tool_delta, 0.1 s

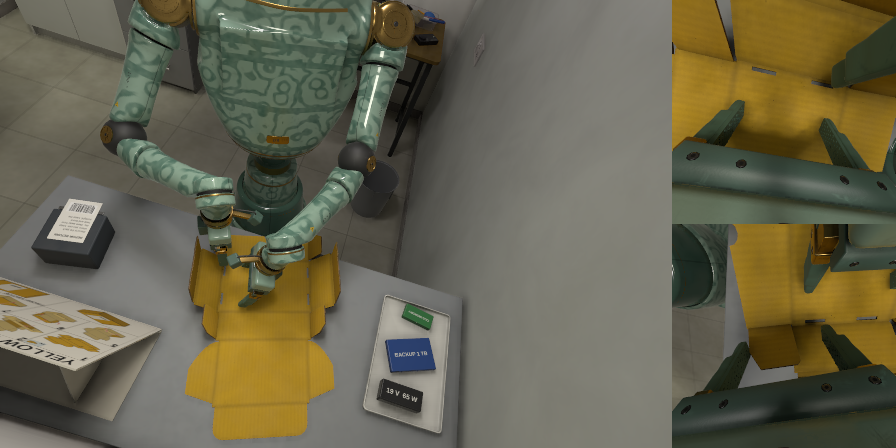R -127 846 480, 1 100 1, 24 1 -97, 90. L -58 884 396, -40 91 -2, -6 0 100, 96. Base. Camera 901, 16 82 56, 98 -19 0

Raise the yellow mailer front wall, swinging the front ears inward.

R495517488499504502499 L499501513500500500500 B500500500
